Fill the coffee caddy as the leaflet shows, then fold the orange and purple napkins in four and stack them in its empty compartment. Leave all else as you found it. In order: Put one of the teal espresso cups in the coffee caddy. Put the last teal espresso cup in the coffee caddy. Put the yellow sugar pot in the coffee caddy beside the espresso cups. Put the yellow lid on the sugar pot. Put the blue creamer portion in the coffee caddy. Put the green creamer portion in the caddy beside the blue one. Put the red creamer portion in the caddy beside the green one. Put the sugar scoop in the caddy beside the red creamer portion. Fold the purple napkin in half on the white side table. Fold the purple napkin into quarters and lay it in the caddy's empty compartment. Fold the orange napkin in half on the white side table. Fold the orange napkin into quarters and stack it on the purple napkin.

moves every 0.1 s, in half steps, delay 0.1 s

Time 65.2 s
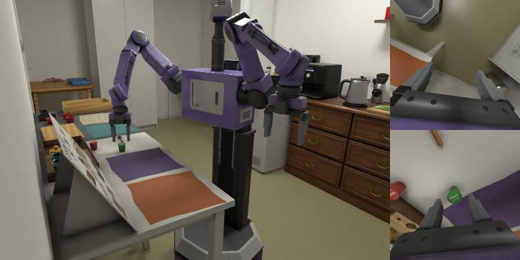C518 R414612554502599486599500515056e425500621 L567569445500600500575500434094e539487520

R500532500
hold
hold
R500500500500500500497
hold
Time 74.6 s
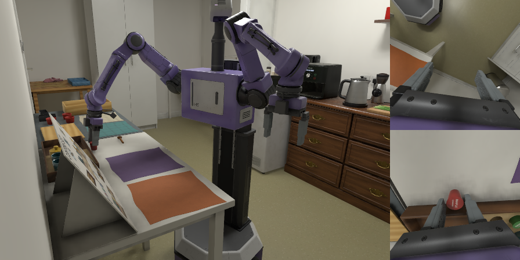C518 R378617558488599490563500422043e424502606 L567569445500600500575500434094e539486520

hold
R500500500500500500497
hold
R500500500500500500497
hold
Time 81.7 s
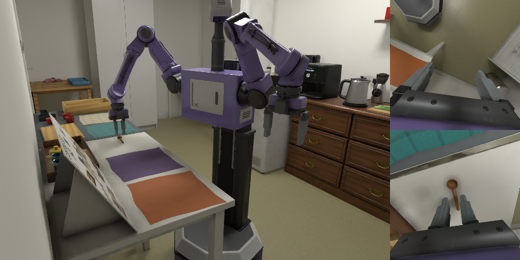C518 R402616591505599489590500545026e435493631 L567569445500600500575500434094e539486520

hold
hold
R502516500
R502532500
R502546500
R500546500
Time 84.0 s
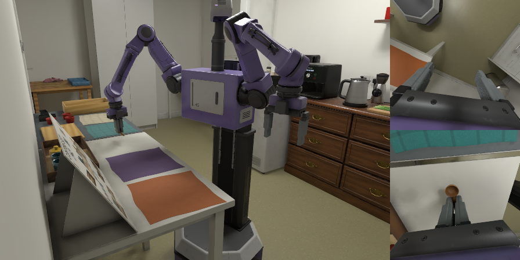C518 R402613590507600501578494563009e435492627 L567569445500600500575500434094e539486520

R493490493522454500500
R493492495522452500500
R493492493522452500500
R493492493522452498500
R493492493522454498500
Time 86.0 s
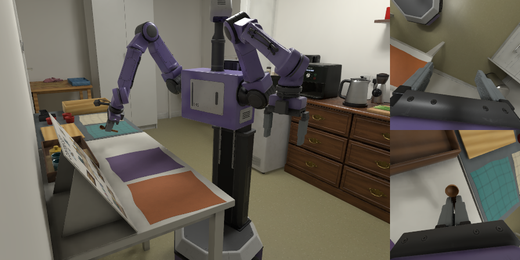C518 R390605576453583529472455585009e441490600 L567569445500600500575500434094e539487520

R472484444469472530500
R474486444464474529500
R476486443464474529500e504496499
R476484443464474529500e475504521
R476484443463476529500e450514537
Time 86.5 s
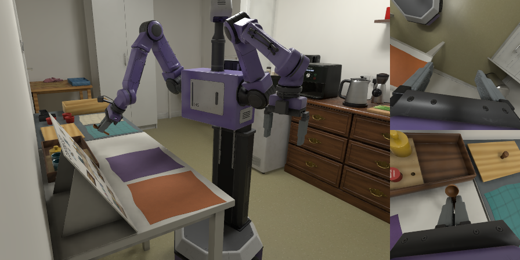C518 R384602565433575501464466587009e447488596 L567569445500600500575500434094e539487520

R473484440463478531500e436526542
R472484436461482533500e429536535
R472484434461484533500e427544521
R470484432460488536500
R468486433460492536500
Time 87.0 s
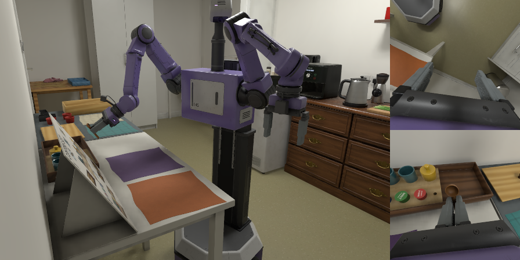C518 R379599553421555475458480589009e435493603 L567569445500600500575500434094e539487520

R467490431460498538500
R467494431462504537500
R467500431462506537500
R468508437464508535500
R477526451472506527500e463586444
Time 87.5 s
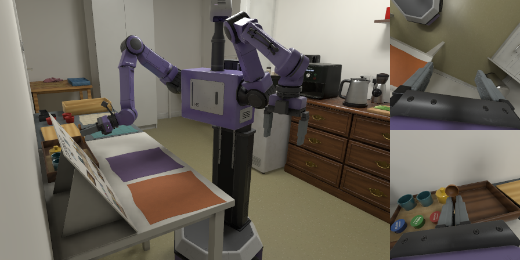C518 R372597539410525464462494592009e423506595 L567569445500600500575500434094e539486520

R486540470483504517500e470576459
R496536487
hold
hold
hold
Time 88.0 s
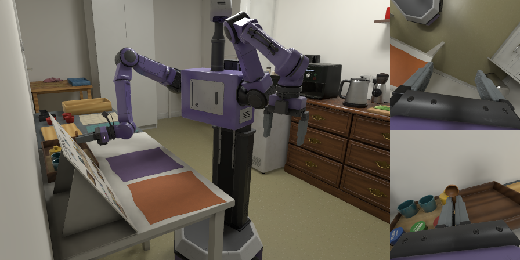C518 R369603534407512465464500593009e418519587 L566569445500600500575500434094e539486520

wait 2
R498502500
R498506500
R498510500
R498512500
R500514500
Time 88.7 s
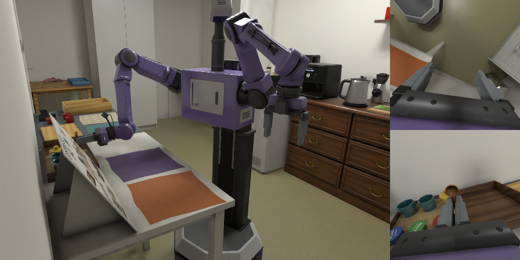C518 R369604534407512465464500593009e418520586 L567569445500600500575500434094e539486520

R500514500
R500514500
R500514500
R500514500
R500514502
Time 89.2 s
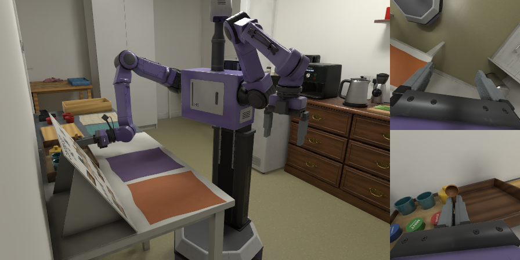C518 R369607534407512465464500593009e417523585 L567569445500600500575500434094e539486520

R500512500
R500512500
R500512500500500500510
R500508500500500500508
hold
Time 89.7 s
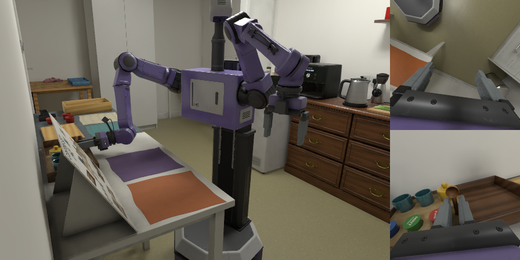C518 R369610534407512465464500593019e417525584 L567569445500600500575500434094e539486520

hold
hold
hold
hold
hold
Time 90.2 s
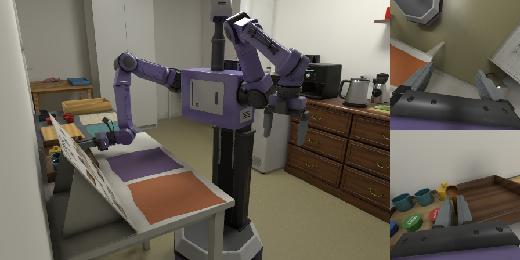C518 R369610534407512465464500593017e417525584 L567569445500600500575500434094e539486520

L498502500
L494508503504506499500
L485518509509512496500
L474532515517522493500e499506484
L461546521525532491500e500508476
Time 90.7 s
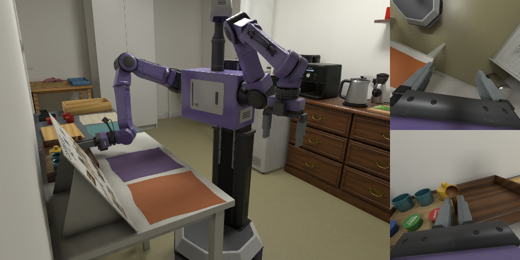C518 R369610534407512465464500593017e417525584 L565571446501600503573501431094e539487519

L450560529533542490500e500510467
L442568537539552489500e497512462
L433574545543562488500e496516456
L424578554547572488500e498520454
L418580561549580489500e497524450
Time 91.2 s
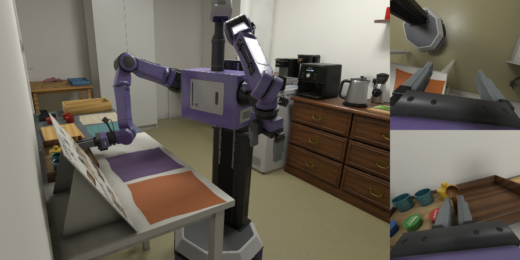C518 R369610534407512465464500593017e417525584 L554584453514596525547516413094e539489513

L412578566550586493500e499526447
L407572571550592497500e498530443
L401564573549596501500e500532443
L395556574548600506500e502534443
L389546571545600510500e504536444
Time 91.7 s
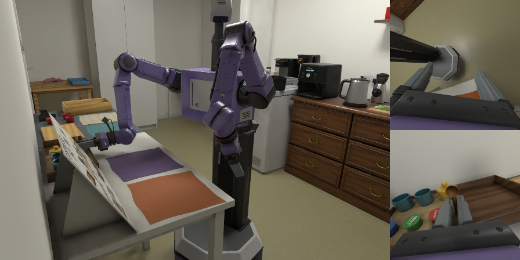C518 R369610534407512465464500593017e417525584 L536599467540583540490547412094e538495502

L380534568540600517500e505538446
L374520565533596525500e507538448
L369508562525590528500e510536452
L366502558512576530500e508538454
L362500557496556533500e504542457
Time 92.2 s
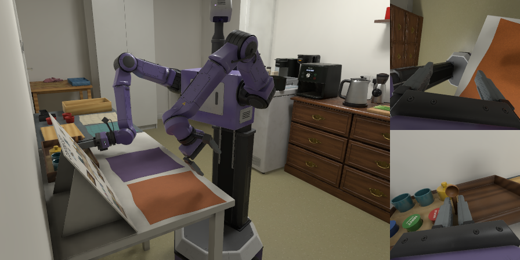C518 R369610534407512465464500593017e417525584 L511604480554580526435559453094e538502491

L360500556482534536500e501544459
L358496556477514541500e498546464
L361488553476500545500e498544466
L369480552478492547500e499542470
L378470546482486548500e501538473
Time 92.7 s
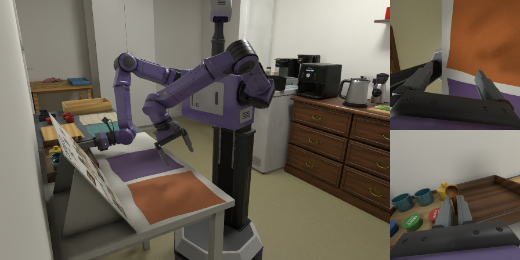C518 R369610534407512465464500593017e417525584 L483604491535593506414535463094e538511483

L391464540486482545500e502534477
L406460533491482540500e503528481
L423462526494482536500e503524483
L442466518497486527500e504518487
L459476511500490520500e502514489
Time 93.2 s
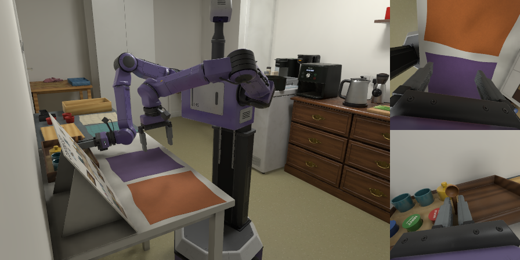C518 R369610534407512465464500593017e417525584 L463596498507600500413506451094e538518479

L477486506e501510494
hold
L496498503500498502500
hold
hold
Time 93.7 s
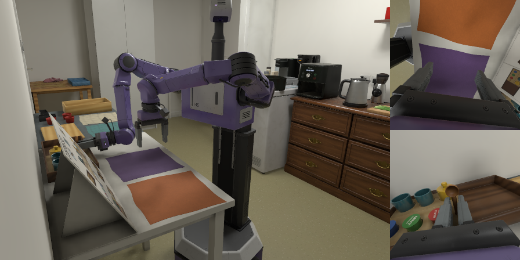C518 R369610534407512465464500593017e417525584 L459594500500600500414500448094e538520478

hold
R520496509500500500533
R539492515
R554480521497504496500e499480518
R557470522496508489500
R552474519492516479500
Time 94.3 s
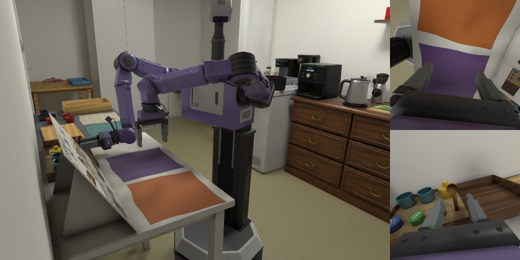C518 R374609536407512465465500594050e417524585 L459594500500600500415500448094e538520478

R546488518491522471500
R545502514488528466500
R545508512487530462500
R545510512487532460500e494488525
R545510514487530460500
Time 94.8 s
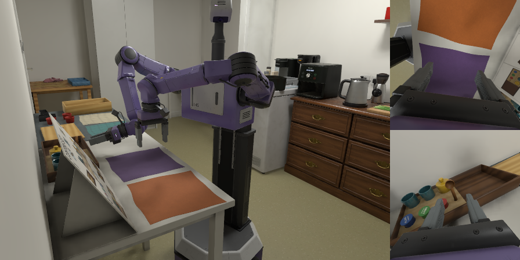C518 R384606539407528477480512597050e417518590 L459594500500600500415500448094e538520478

R545510514487530460500
R547512514487530460500
R547510512487530460500
R549510512487530460500
R549510512487530460500e491498530
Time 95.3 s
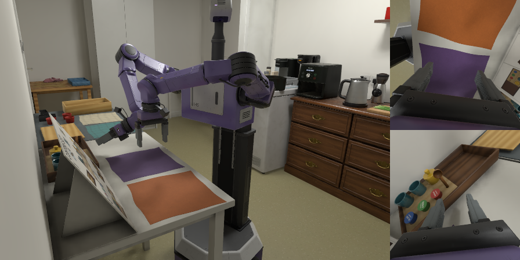C518 R393608542415552493506524597050e417516595 L459594500500600500415500448094e538520478

R551510511487532460500e490500532
R551510511487532460500
R550508509487530460500
R550508509487530460500
R552508509487530460500
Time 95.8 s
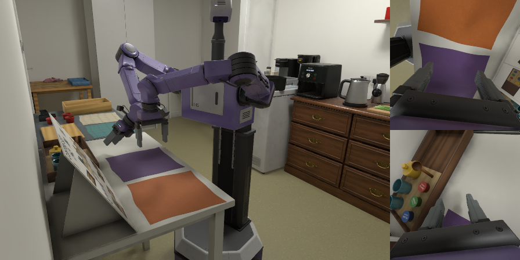C518 R403610544433574503534527590050e415515601 L459594500500600500415500448094e538520478

R552508509487530460500
R552506509487530460500
R552506509487530460500e485516539
R552506509487532460500e483520542
R552506509487532460500
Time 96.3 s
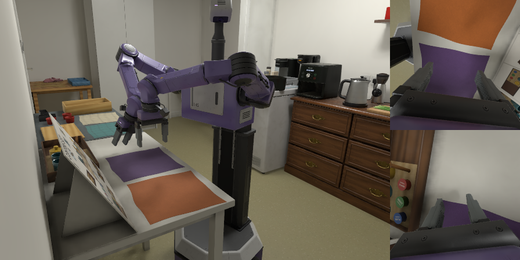C518 R414612546457590507559522578050e413516608 L459594500500600500415500448094e538520478

R554506507487530460500
R554504507487530460500
R554504505487530460500
R547502504487528464500
R541504503490524469500
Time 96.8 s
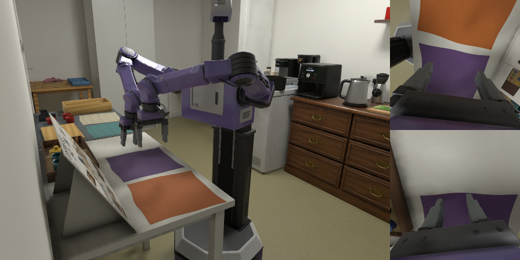C518 R425613547485599504579509561050e410520616 L459594500500600500415500448094e538520478

R527502503494514479500
R514502501496508489500
hold
hold
hold
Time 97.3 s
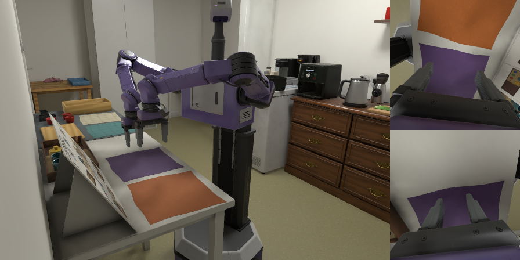C518 R430614548500600500586500552050e409523621 L459594500500600500415500448094e538520478

L502518500500500500460
L502542498500500500460
L504574497500498500473
L504594497
L504594499e486544488
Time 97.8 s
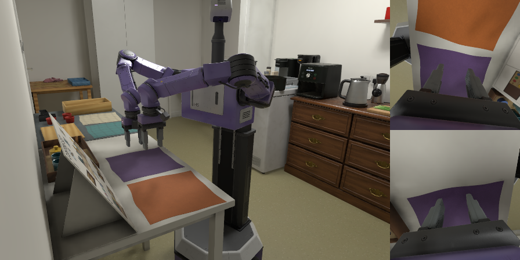C518 R430614548500600500586500552050e409523621 L459599499500600500415500448050e537522477

L504578499e488540490
L502550500e493528493
hold
hold
hold
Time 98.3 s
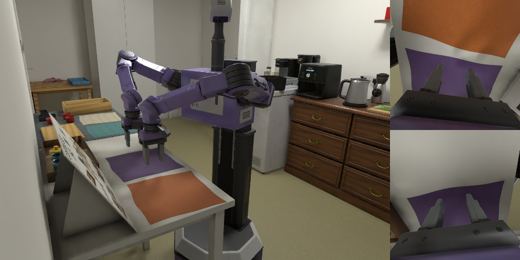C518 R430614548500600500586500552050e409523621 L460614499500600500415500447050e534528476

hold
R498520500500498500500 L500520500
R496540501500496500500 L500538502
R494554501e489526484 L500552502
R496554499e489526484 L500554500
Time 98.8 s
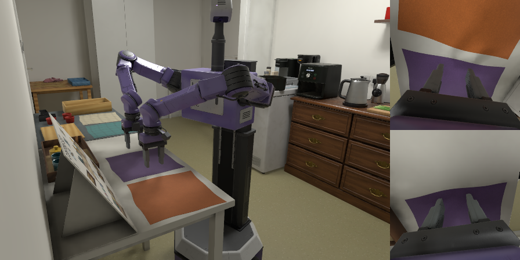C518 R430617548500600500585500553050e409524620 L460617499500600500415500447050e534530476

R498542500 L500544500
R500530500 L500530500
R500516500 L500516502
hold
hold
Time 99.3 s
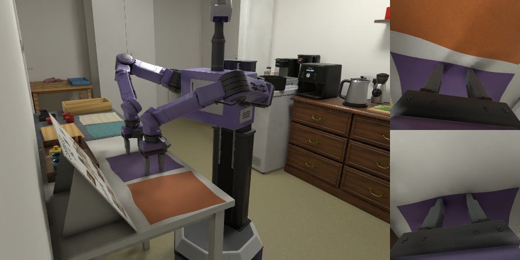C518 R429624548500600500585500553050e407528618 L460624499500600500415500447050e532533475

hold
R500504500500500500490 L500504498500500500490
R500504500500500500490 L500504500500500500490
R500504500500500500490 L500504500500500500490
R500504500502500500494 L500504500500500500493
hold
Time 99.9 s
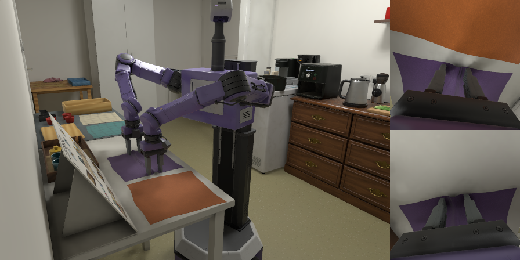C518 R429624548500600500585500553036e407528618 L460624500500600500415500447039e532533476

R500504500500500500497 L500504498
hold
hold
hold
hold
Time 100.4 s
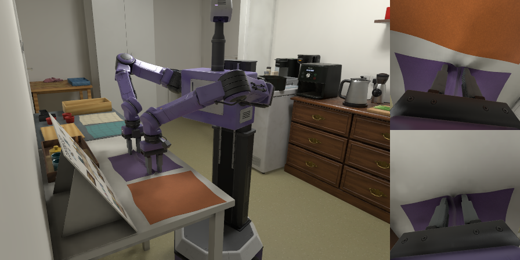C518 R429624548500600500585500553031e407528617 L460624500500600500415500447033e532533476

hold
R500504500500500500503
hold
R500504500500500500497
hold
hold
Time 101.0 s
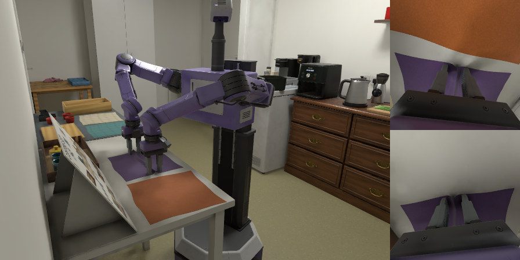C518 R429624548500600500585500553031e407528617 L460624500500600500415500447033e532533476

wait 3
R500504500502500500503
hold
hold
R500504500500500498497
hold
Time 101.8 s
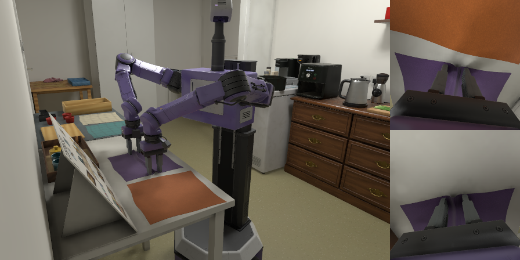C518 R429624548500600500585500553034e407528617 L460624500500600500415500447033e532533476

hold
hold
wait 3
R500504500500500500503
hold
hold
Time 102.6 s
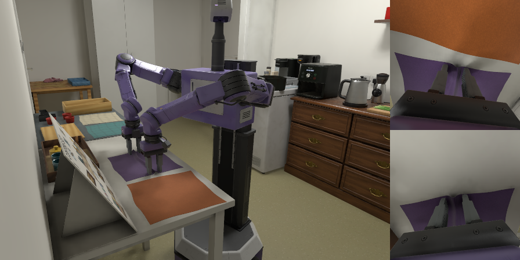C518 R429624548500600500585500553034e407528617 L460624500500600500415500447033e532533476

R498504500500500500497
hold
hold
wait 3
R500504500502502500503
hold
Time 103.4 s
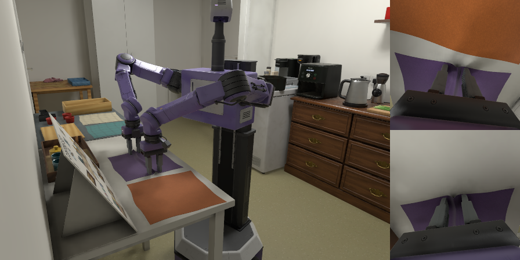C518 R429624548500600500584500554031e407528618 L460624500500600500415500447033e532533476

R500504500500500500497
R500504500500500500500
hold
hold
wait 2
R498504500500500500503
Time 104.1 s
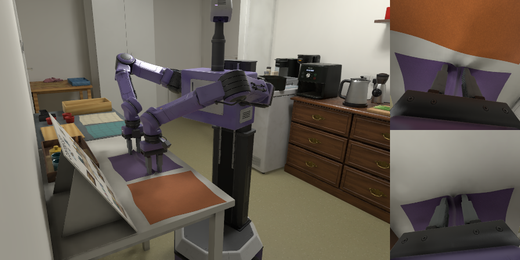C518 R429624548500600500585500553031e407528617 L460624500500600500415500447033e532533476

hold
R500504500500500500497
hold
R500504500500500500490 L500504498500500500490
R498504500500500500490 L500504498500500500490
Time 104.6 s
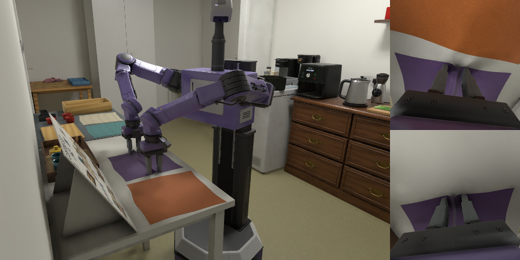C518 R430624548500600500585500553024e407528617 L460624500500600500415500447032e532533476

R498504500500500500493 L500504498500500500494
hold
hold
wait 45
R498504500502500500492 L500504498500500500492
R498504500502500500492 L500504498500500500492
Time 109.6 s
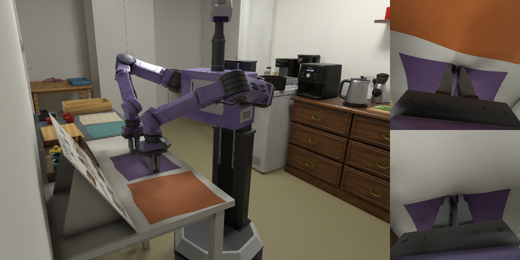C518 R429624548500600500585500553017e407528617 L460624500500600500415500447017e532533475

R500504500500500500492 L500504498500500500495
R500504500
hold
R500504500500500500495
hold
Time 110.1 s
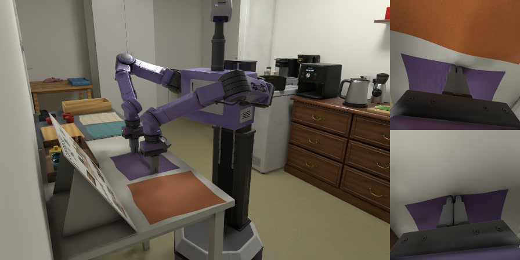C518 R429624548500600500585500553006e407528617 L460624499500600500415500447002e532533475

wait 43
R498498500 L500498500
R500488500 L502486500
R500482500 L500482500
L500482500
hold
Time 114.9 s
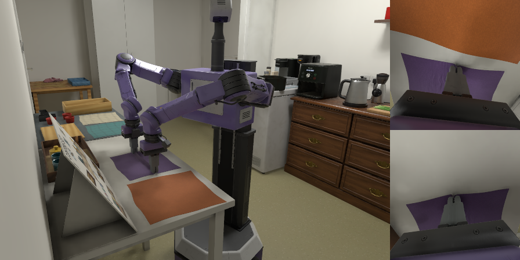C518 R429623548500600500585500553002e408527618 L460623499500600500415500447002e532532476

hold
hold
hold
R502480502 L504482501e508496497
R507458503 L507458503e516482497
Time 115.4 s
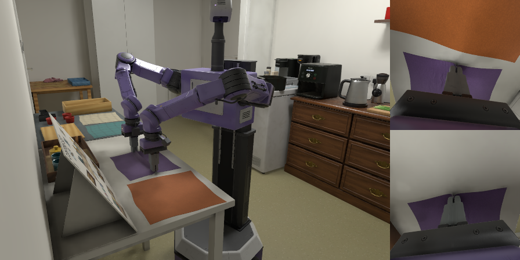C518 R429622548500600500585500553002e408526618 L460622499500600500415500447002e532532476

R511428504 L511428504e524466498
R516406507502500498500e515470536 L515406505e531452503
R526394512e519466537 L526396512502500498500e537444504
R542396517505500493500e520464533 L540394517503500493500e543442504
R566406527506502491500e523462524 L563406525506500489500
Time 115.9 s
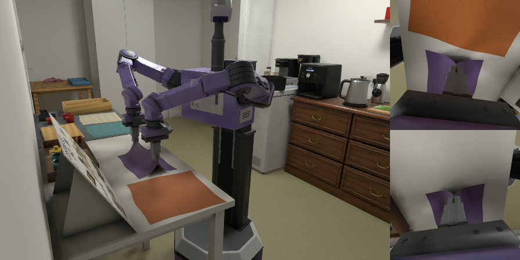C518 R432608549500600500585500553002e410522624 L462608500500600500415500447002e537525475

R588420535510502486500e522464518 L585420534509500484500
R605438544513502481500e518468511 L603438541513502479500
R614454547515502479500e517472503 L611454543514502477500
R603468543515502479500 L598468539513502479500
R581478534511502482500 L579478533509502484500
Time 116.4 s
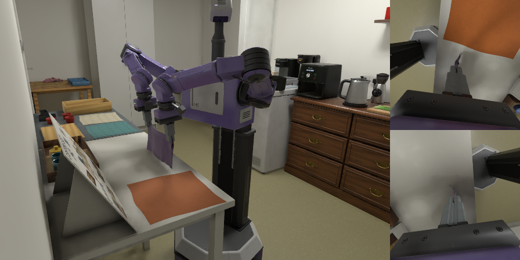C518 R449592556509599506585489552002e414515628 L479592507510599506415511448002e549516475

R551486521 L551488521506502489500
R526494512 L526494512
hold
hold
hold
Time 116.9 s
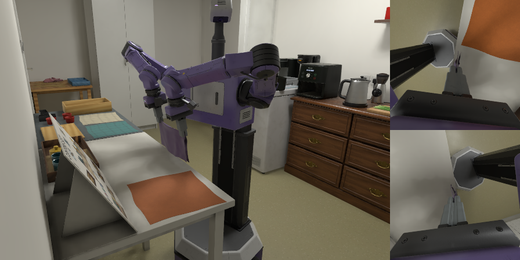C518 R459589560517598510584480551002e416512628 L489589511517598510416519450002e555513475

hold
R491520496503500495500 L491518494503500495500
R480538489506500491500 L481538487504500491500
R466560480508500488500 L466560480508500486500
R452570472508500486500 L454572472510500486500
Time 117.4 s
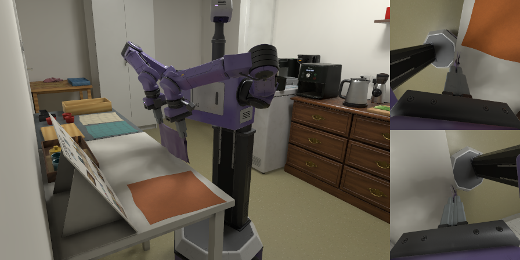C518 R459591560519597512584478550002e415514626 L488591511519598511416522450002e552514475

R443572465508500486500 L443574465508500486500e428558497
R436570463508500488500e474544458 L438570462508500488500
R436566461506500489500 L436566461506500491500
R434564461506500491500 L436564461506500491500
R436562463504500491500 L436562463504500491500
